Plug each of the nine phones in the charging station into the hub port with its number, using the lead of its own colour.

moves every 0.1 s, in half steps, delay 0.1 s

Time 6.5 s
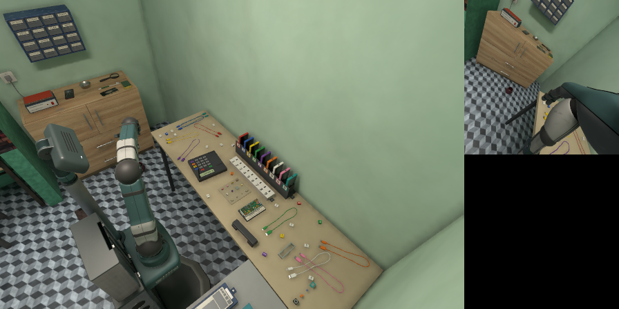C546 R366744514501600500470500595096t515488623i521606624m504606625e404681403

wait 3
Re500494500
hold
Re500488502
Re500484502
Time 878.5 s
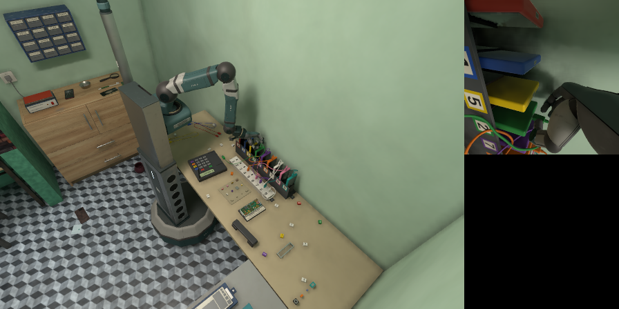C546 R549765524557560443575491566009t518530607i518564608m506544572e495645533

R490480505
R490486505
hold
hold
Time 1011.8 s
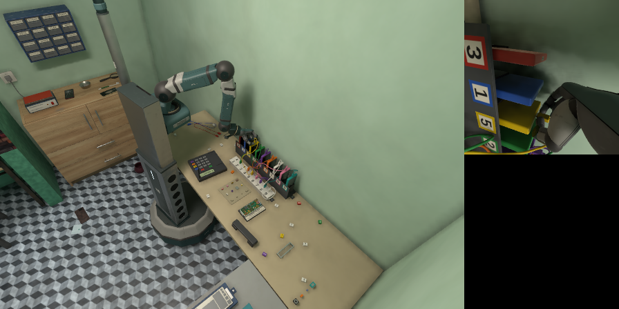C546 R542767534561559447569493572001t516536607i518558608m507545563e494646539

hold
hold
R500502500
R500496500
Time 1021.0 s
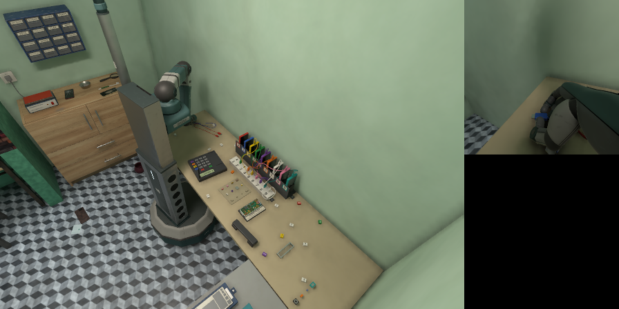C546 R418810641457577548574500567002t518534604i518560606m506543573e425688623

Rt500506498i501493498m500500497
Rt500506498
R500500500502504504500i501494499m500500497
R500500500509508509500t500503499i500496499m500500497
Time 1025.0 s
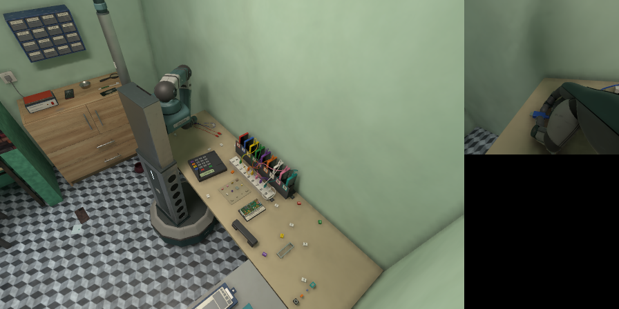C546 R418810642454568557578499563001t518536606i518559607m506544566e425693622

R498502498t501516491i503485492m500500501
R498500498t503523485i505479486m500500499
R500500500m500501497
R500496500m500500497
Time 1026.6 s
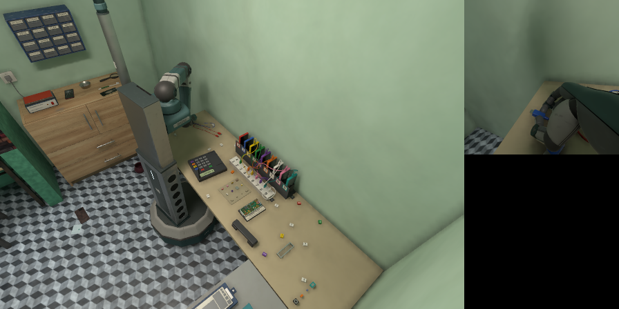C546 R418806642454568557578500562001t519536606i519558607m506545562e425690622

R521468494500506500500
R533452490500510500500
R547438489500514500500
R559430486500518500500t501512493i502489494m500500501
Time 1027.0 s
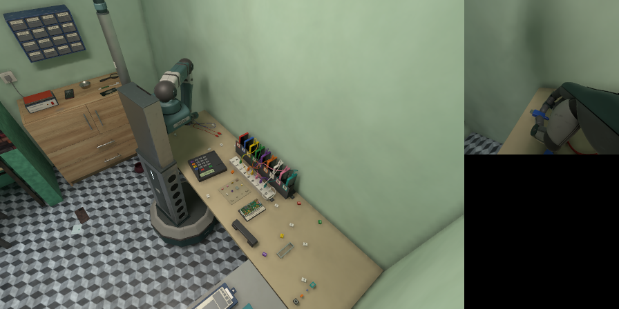C546 R424797640458568560581500558001t519536606i519558607m506545562e429683622

R567426485500520500500t501514491i503487492
R573426486500522500500t501517489i503485490
R573428488500522500500t502519488i504483489
R569430489498520500500t502521485i504481487
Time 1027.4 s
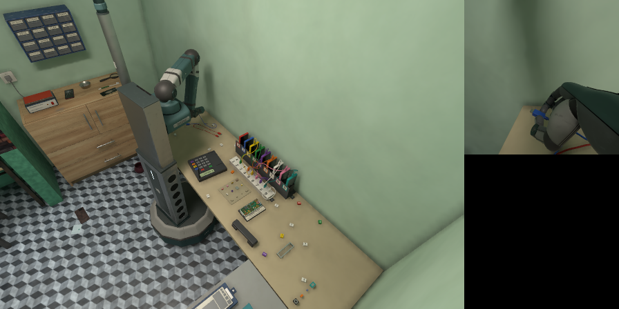C546 R439781637467568565589500545000t519536606i518558607m506545563e440667619

R563430489494518503500t502523483i505479485
R555432492492516503500t502520486i504482488m500500499
R546434493490512505500t501516490i503485491m500501498
R538434496488510505500t500511493i502489494
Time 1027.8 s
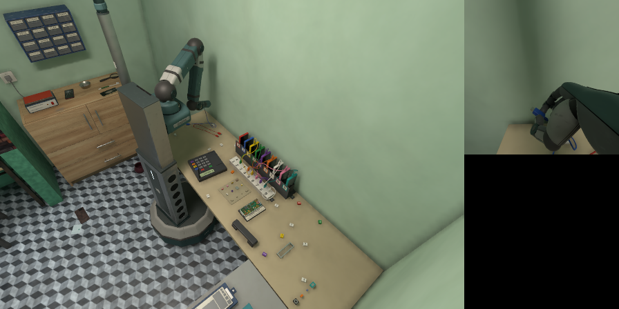C546 R452766635474571566594504533000t520537606i518558607m506545562e449648611

R530434499487508507500t499510495i502490495
R522436502485506508500t499511494i502489494m500499501
R514438503485502508500t500514492i503487493
R508444503486500505500t500510494i502490495
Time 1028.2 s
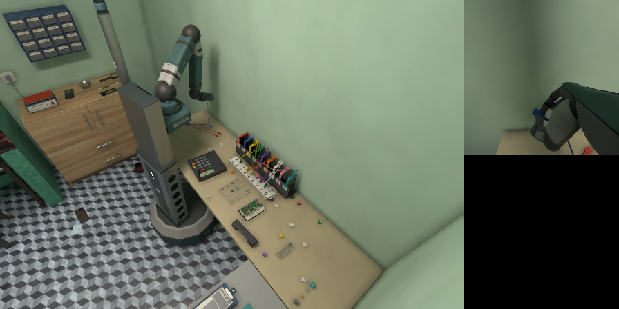C546 R458752635473576560595512527000t520536606i518558607m506546561e447625598

R502464502492500503500
hold
hold
hold
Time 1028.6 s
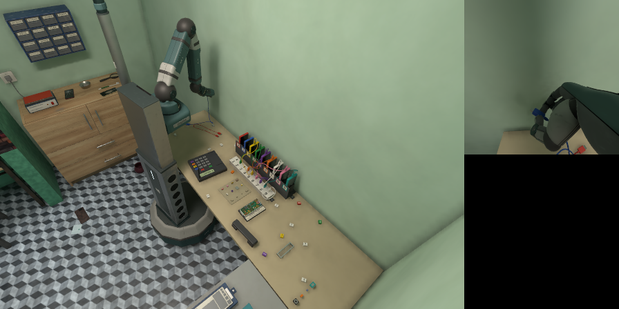C546 R458746635471578556595516527000t520536606i518558607m506545562e443615589

R500500500500500500500
hold
R500486502496500502500
R497462506492498505500
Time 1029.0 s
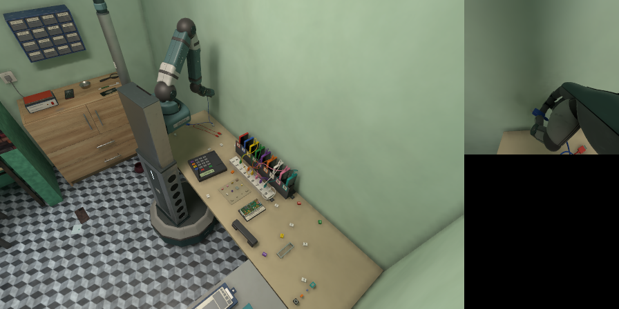C546 R458746635471578556595516527000t520536606i518558607m506545562e443615589

R489444507490496505500
R483436508488494505500
R477430510490492505500
R469424513494490503500
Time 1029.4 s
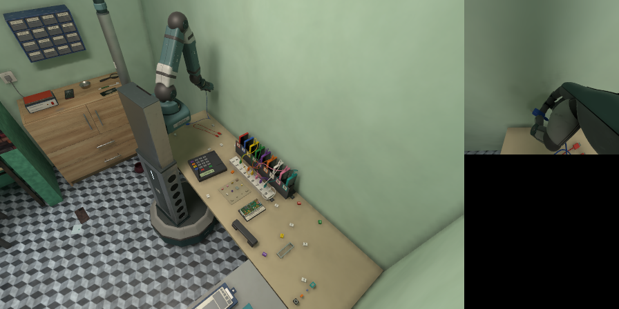C546 R455734636467581549593522528000t520536606i518558607m506545562e435604578

R459420514498488502500
R449416515500486500500
R445414516502486500500t500511494i502489494m500500501
R445412516502486500500t501514492i503487492
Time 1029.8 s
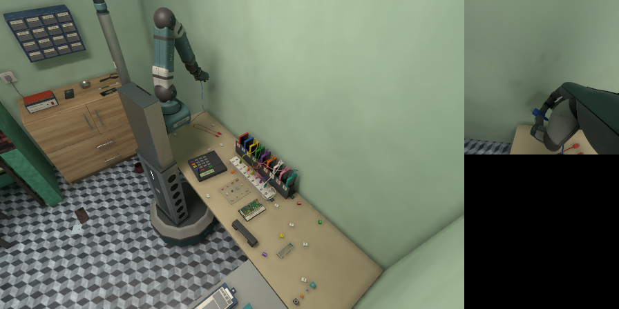C546 R446716639462581545590522536000t520536606i518558607m506545562e424595561

R445412514502484500500t501516490i503485490
R447412512500486500500t501518488i504483488
R450414507498488502500t501521486i504481487
R458416502496490502500t502523484i505479485
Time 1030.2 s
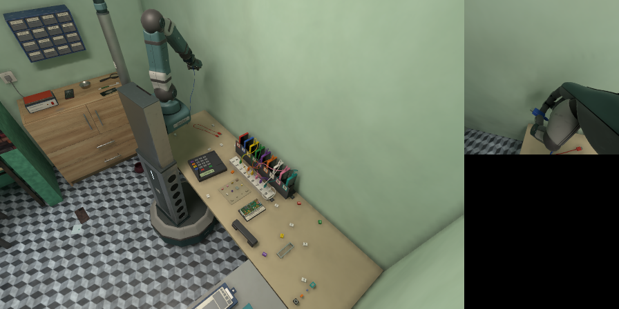C546 R435697642458581541586522546000t520537606i519558607m506545563e415592542

R471422493492494503500
R488430483486498503500
R513444470481506506500
R538462456475514507500
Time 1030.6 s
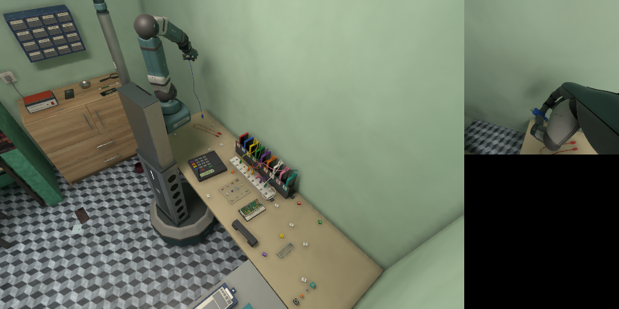C546 R431680639455583534584527546000t520537606i518558607m506545563e412592529

R559476446469522509500
R574488438467528512500
R579498433471534513500
R579502431477536512500
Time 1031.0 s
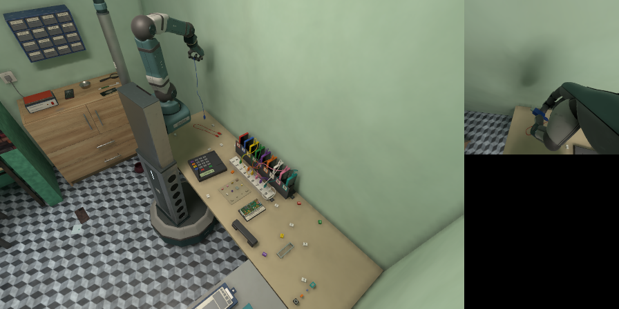C546 R443675626453585524588542523000t520537606i518558607m506545563e409593526

R577504432483540512500
R573508430487542511500
R571510430491544511500
R569510428495546509500
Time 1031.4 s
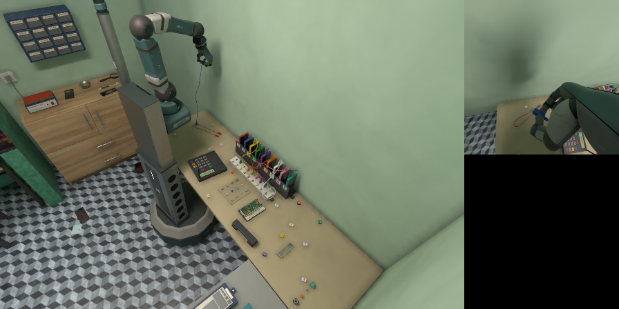C546 R458676612453583529585552491000t520537606i518558607m506545563e406593528

R567510429497548506500
R567512429498548504500
R567512429500548504500
R565512429500548504500
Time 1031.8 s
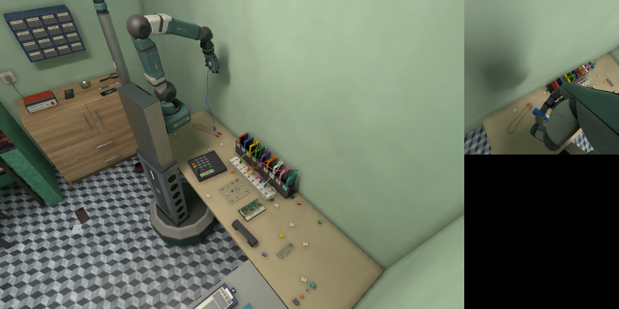C546 R473678597463581545572556459000t520537606i518558607m506545563e403593529

R565510429500548504500
R565510427502546502500
R563512431502544500500
R557512434504542500500
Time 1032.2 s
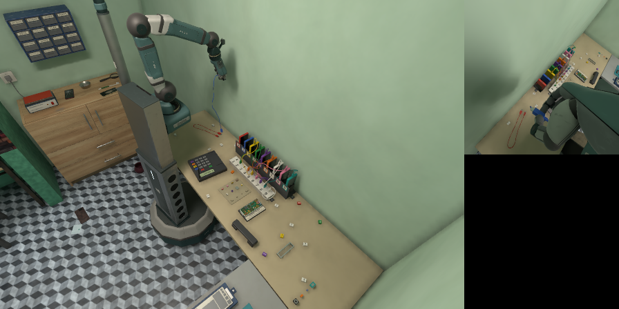C546 R486680583479580556553558438000t520537606i518558607m506545563e403593533

R550510442504536498500
R541508453504528496500
R528506465502518496500
R518504478502510496500t502521486i505480486
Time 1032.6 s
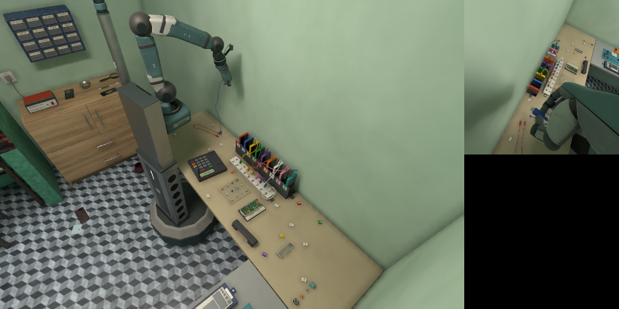C546 R494681575492579561541558430000t520537606i518558607m506545563e404592535

R509502489502506496500t501517489i504483488m500500499
R503500494t500513492i503487491m500501498
R502500496t500509495i502490494
hold
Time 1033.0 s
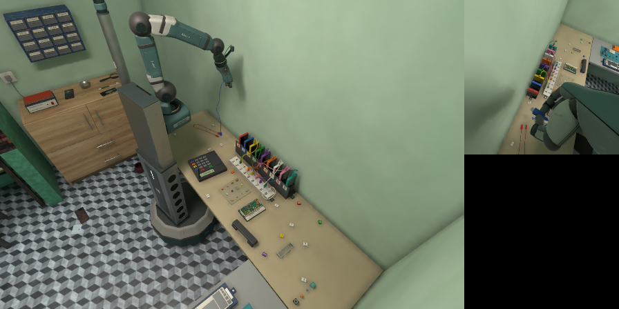C546 R496681573496579562539558429000t520537606i518558607m506546562e404592535

Rm500499501
hold
hold
hold
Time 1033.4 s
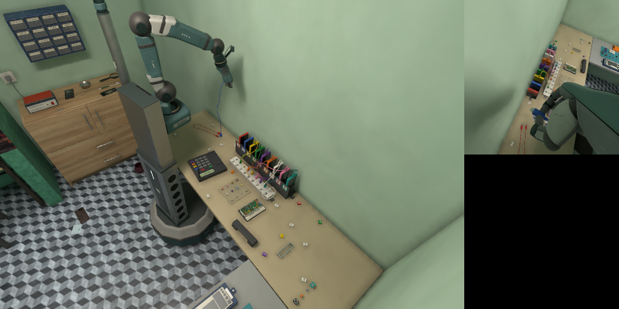C546 R496681572496579562539558429000t520536606i518558607m506545562e404592535

hold
hold
hold
hold
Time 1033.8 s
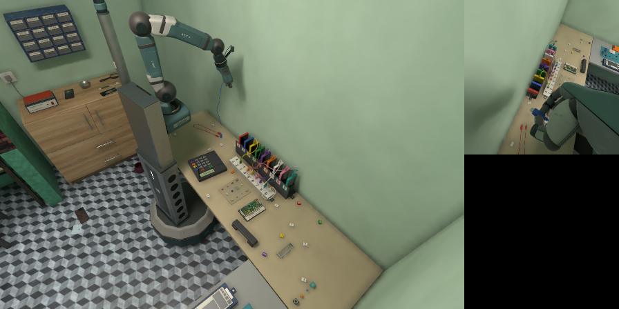C546 R496681572496579562539558429000t520536607i518558607m506545562e404592535

hold
hold
hold
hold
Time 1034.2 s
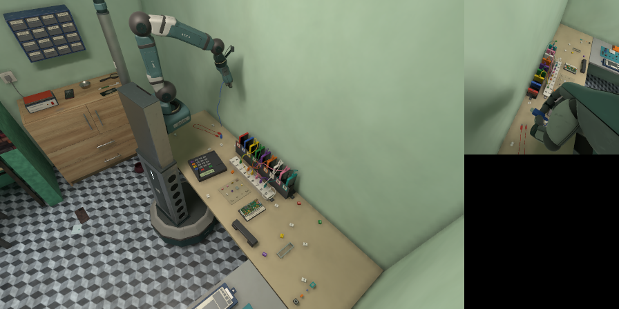C546 R496681572496579562539558429000t520536607i518558607m506545562e404592535

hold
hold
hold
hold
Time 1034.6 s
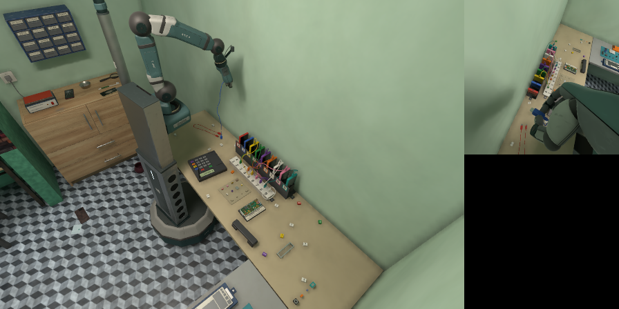C546 R496681572496579562539558429000t520536607i518558607m506545562e404592535

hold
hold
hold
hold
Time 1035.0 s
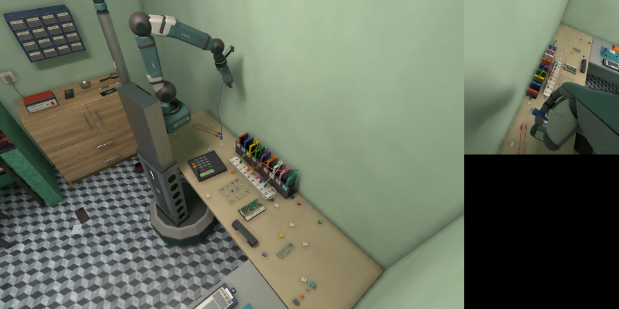C546 R496681572496579562539558429000t520536607i518558607m506545562e404592535

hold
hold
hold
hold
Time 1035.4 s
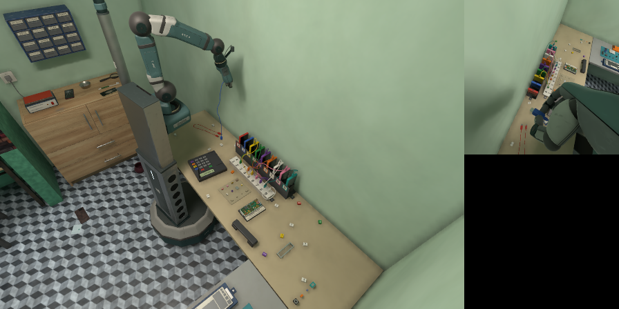C546 R496681572496579562539558429000t520536607i518558607m506545562e404592535

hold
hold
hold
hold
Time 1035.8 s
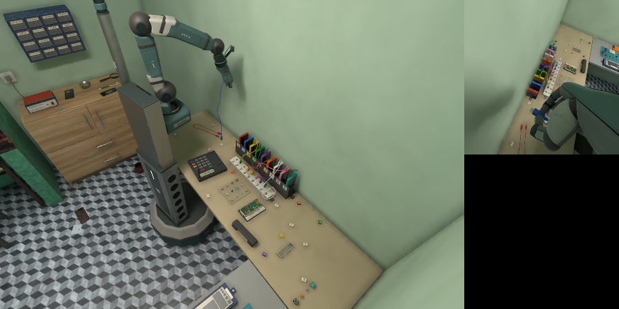C546 R496681572496579562539558429000t520536607i518558607m506545562e404592535

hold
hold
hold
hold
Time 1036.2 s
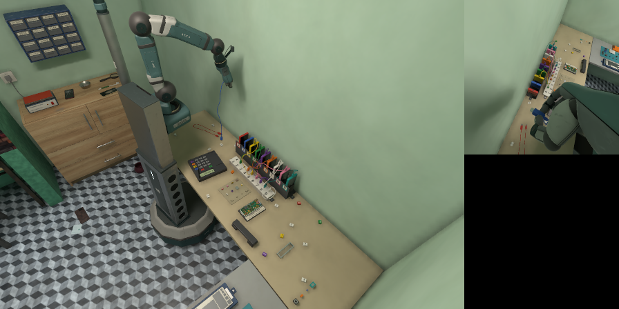C546 R496681572496579562539558429000t520536607i518558607m506545562e404592535

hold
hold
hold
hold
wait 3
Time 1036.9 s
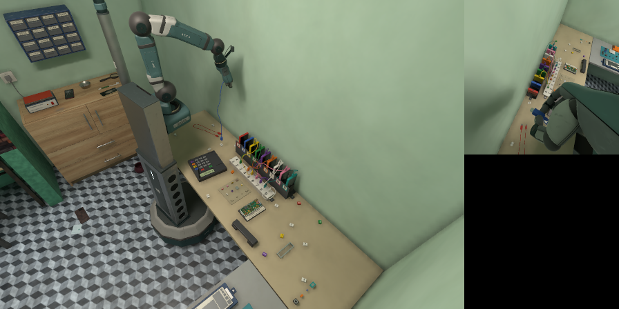C546 R496681572496579562539558429000t520536607i518558607m506545562e404592535

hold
R517502490503508492500
R536504480508518483500
R544504475510522477500
R544506475510520477500t500513493i503488493
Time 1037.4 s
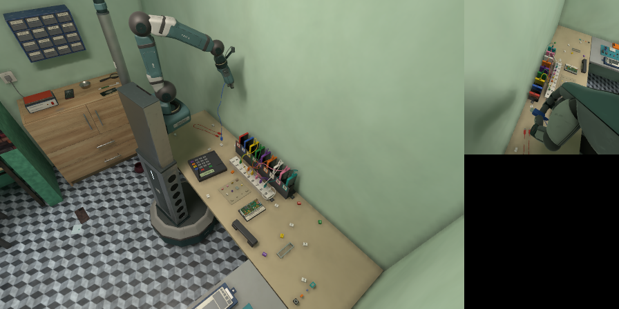C546 R500682571505577564538557428000t520536607i518558607m506545562e404592536

R532516479508516477500t500515491i503486491
R520528484508510479500t501518489i501483488
R509530487504504483500t503520486i498482486
R499530488t504519487i502482487
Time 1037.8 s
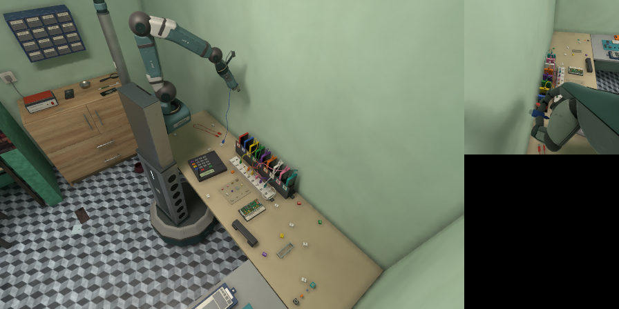C546 R508685567525570567539556427000t518536607i521558607m506545562e404592536

R495526486498500498500t503516490i502485490m500501499
R494524485496498500500t501511494i502489494
R492524481494498505500t500510495i502490495
R490526477493498509500i502490494m500500501
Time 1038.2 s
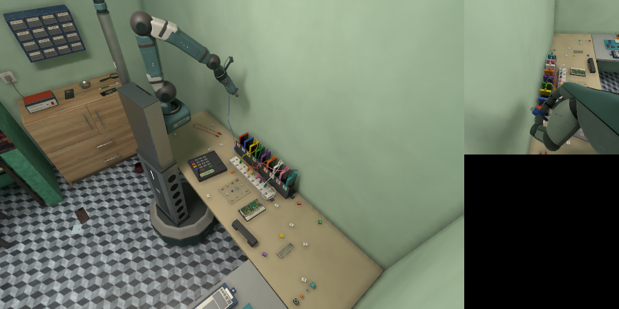C546 R507691564527570566541554426000t520536606i519558607m506546561e405592537

R489532473493498511500
R487540469493498513500
R486542465492500515500
R486542463494500517500
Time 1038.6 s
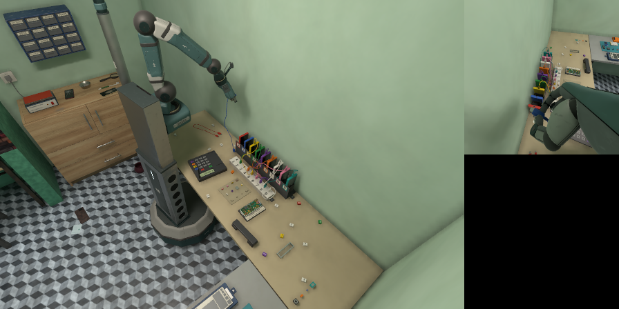C546 R504698559520575563538553425001t520536607i520558607m506546562e409592538

R488542461494498517500
R488544461494496517500t500511493i501489493m500499500
R486548459492490515500t500511494
R485552455491482513500t501511494
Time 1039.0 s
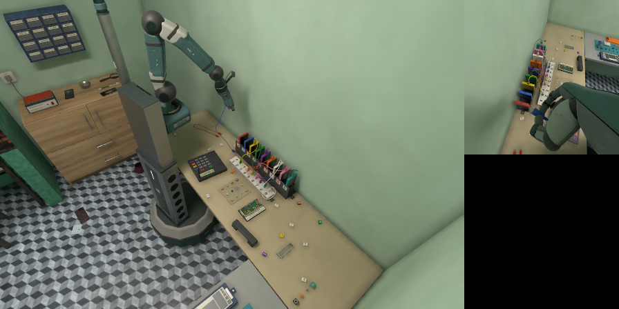C546 R501708551510580560533554423001t520536606i519558607m506546562e418592539

R487552457489468507500
R490548461486456503500t501514492i503487492
R490544463486450501500t501516490i503485490
R492542465486450499500t501519489i504483489
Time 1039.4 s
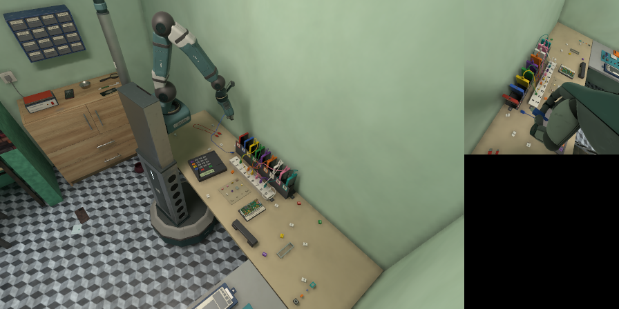C546 R497719543491584553547551427000t520536606i518558607m506545562e429593538

R495540468486448497500t501521487i504481487
R499538472484444498500t502523485i505479485
R508532481483442494500
R515526490483440488500
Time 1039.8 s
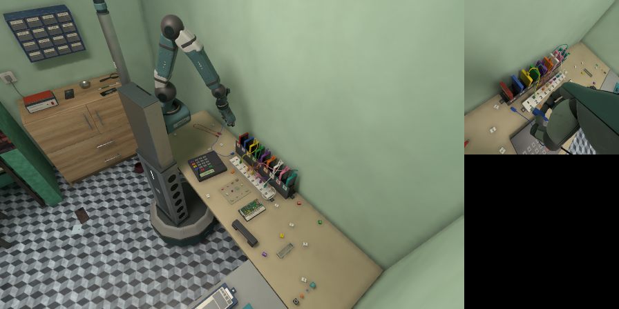C546 R495728536474589536573543447000t520537606i518558607m506545562e438595535

R520522496480438486500
R522520500478436486500
R524518503476436484500
R524518503476438484500
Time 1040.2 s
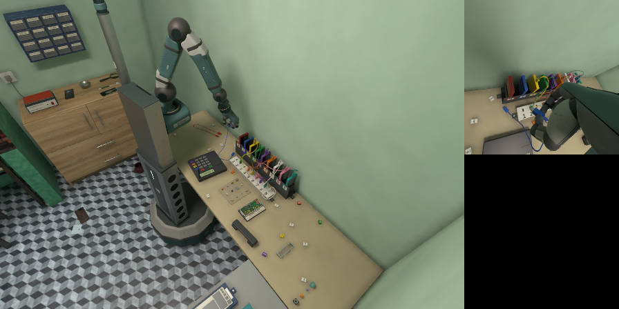C546 R500734533471595509594530481000t520537606i518558607m506545562e445598535

R523520504474440485500
R523520504472438485500
R524520503470440485500
R524520503470442485500
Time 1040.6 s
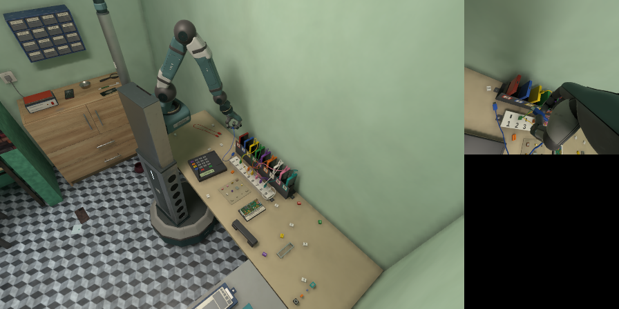C546 R505738532485597479596520522000t520537606i518558607m506545562e451600536

R523520506468442483500
R523520506466442483500
R525522505464444482500
R531526511465450475500t501519487i504481486
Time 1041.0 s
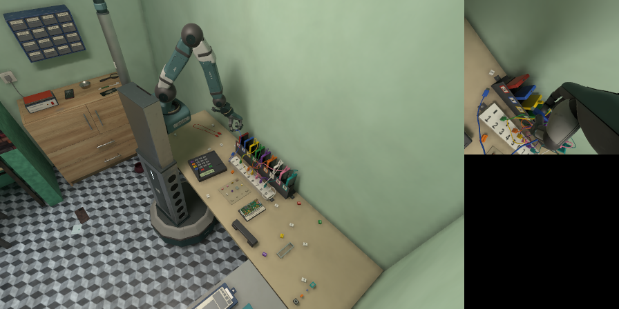C546 R512742532510589455580519557000t520537606i518558607m506545562e459604537

R546534519474462466500t502521485i505479484
R559540528486476459500t501519487i504481486
R562542534493486456500t502521486i505479484
R558542534500490460500
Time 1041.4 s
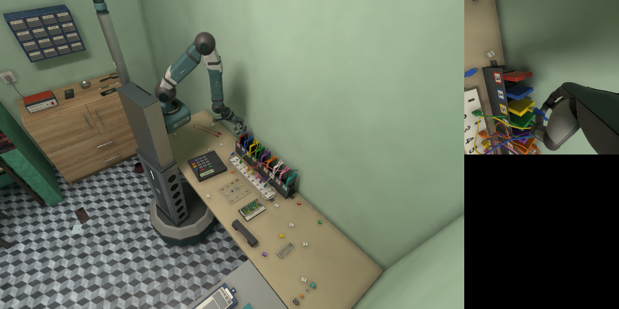C546 R523749535544572446565516574000t520538606i519558607m506545562e474616540

R545542529501494472500
R533542523502496484500
R522536518503498492500
R513530513502498496500t500517490i504482487
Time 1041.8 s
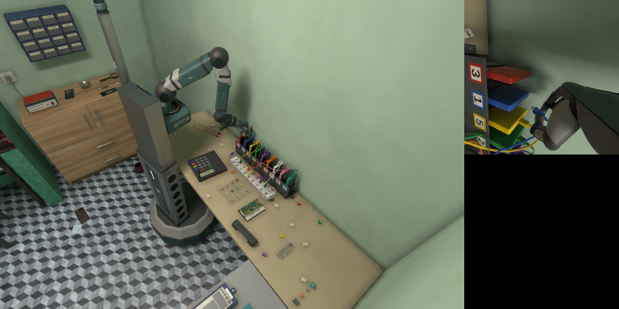C546 R534757541561561449563502578000t521538606i518558607m506545562e487633544

R507518507t500513493i503485490m500501498
R502510504t500509495i503488492
Rt500508496i502490493m500501499
Rm500500501
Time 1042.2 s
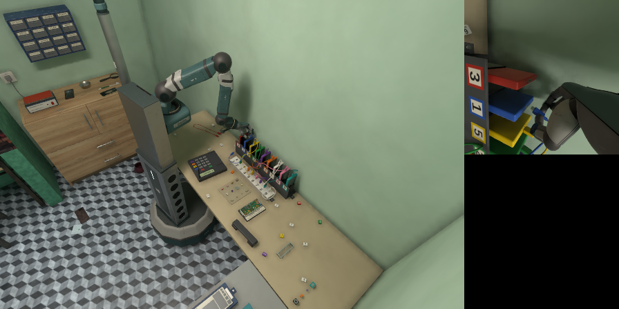C546 R536762543563560450562501579000t520537606i519558607m506546561e490639545

R500500502
hold
hold
hold
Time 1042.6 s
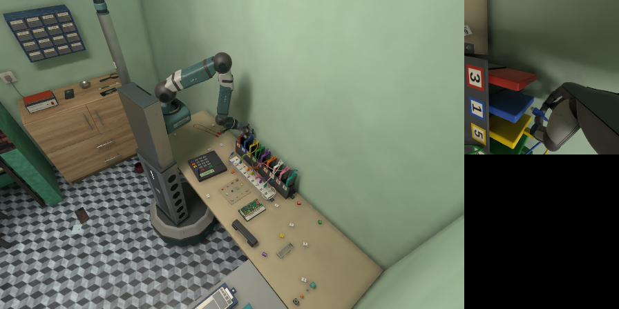C546 R536762543563560450562501579000t520536606i519558607m506546562e490639545

hold
hold
hold
hold
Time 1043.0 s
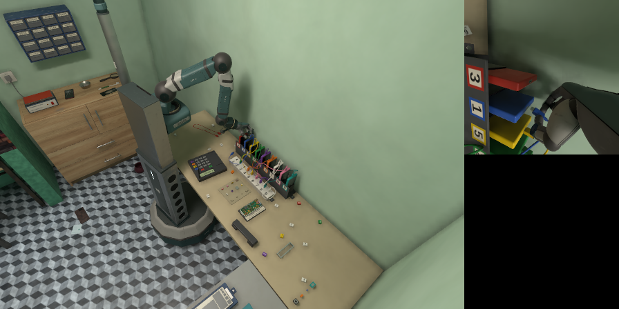C546 R536762543563560450562501579000t520536606i519558607m506546562e490639545

hold
hold
hold
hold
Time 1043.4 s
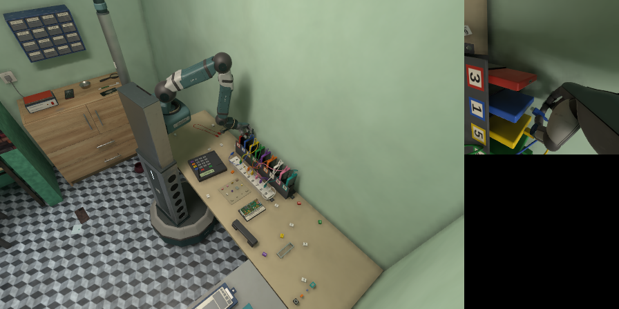C546 R536762543563560450562501579001t520536606i519558607m506546562e490639545

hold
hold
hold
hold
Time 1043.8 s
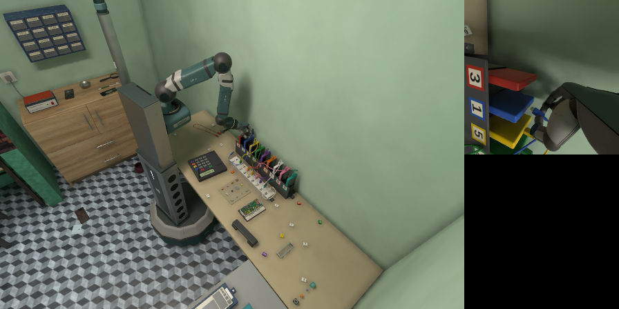C546 R536762543563560450562501579001t520536606i519558606m506546562e490639545

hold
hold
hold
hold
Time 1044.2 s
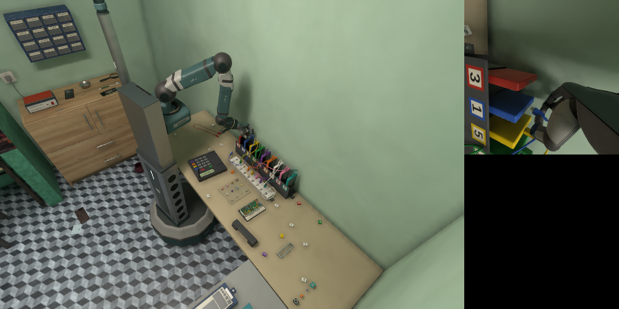C546 R536762543563560450562501579001t520536606i519558606m506546562e490639545

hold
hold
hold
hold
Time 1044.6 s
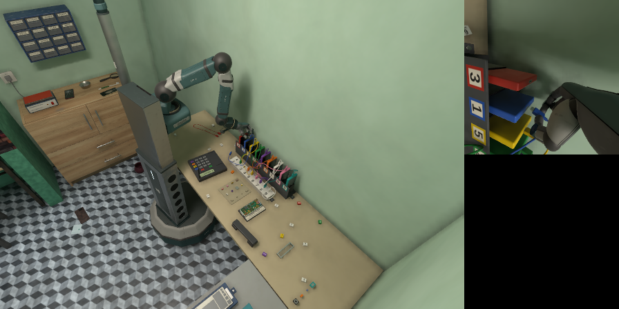C546 R536762543563560450562501579001t520536606i519558606m506546562e490639545

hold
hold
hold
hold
